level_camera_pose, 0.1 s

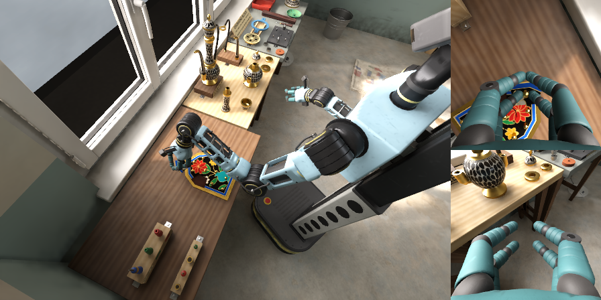R 388 800 812, -34 62 71, 90 1 43, 23, tips 19 -20 131, 19 20 131, -19 20 131, -19 -20 131. L -149 777 369, -29 94 -21, -58 0 81, 0, tips 19 6 130, 19 -7 130, -19 -12 132, -19 12 132. Base. Camera 869, 5 87 49, 100 -6 0
R597700453466562571590501543023t500500500i500500500m500500500r500500500 L463694342471594479442500581000t500500500i500500500m500500500r500500500 B500500500

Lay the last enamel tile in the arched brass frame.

R597700453465562571590502543023i500499500 L468696339474594476433500574000t500498499i500504499m500507498r500494498
